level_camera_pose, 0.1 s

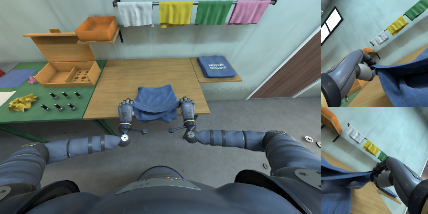R 132 532 415, -5 50 87, -2 -87 50, 0, tips 16 43 122, 21 58 125, 4 56 124, -12 53 122, -28 55 109. L -178 531 400, -5 50 87, 3 87 -49, 0, tips 16 -43 122, 20 -58 125, 4 -58 125, -12 -54 122, -28 -56 109. Base. Head -3 54. Camera 1444, 0 81 58, 100 0 0
R533633354495550587498413550000t500500500i500500500m500500500r500500500l500500500 L456633350495550587503587451000t500500500i500500500m500500500r500500500l500500500 B500500500 E500500

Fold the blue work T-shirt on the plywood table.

R533626357496557582497418557001t501509497i499493498m500498499 L455626353496557582503582443000t500492497i500508497m500503499r500499500l500499500
